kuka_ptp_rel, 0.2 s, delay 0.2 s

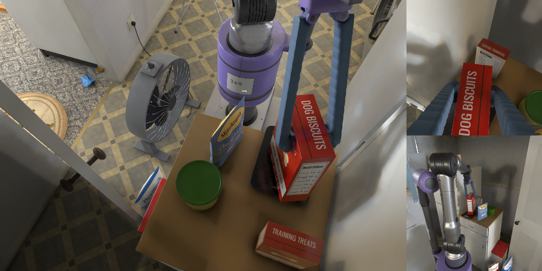R joints -25 -4 110 0 43 1, 610 268 751, 46 21 -86, 41 -91 0, 72. Torso joints 17. Camera 963 180 1331, -43 -20 -88, -35 94 -5

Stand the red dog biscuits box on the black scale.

PTP_REL {A1 -0.13, A2 -0.41, A3 1.31, A4 0.06, A5 -0.62, A6 -0.20}
GRIP(67.2)
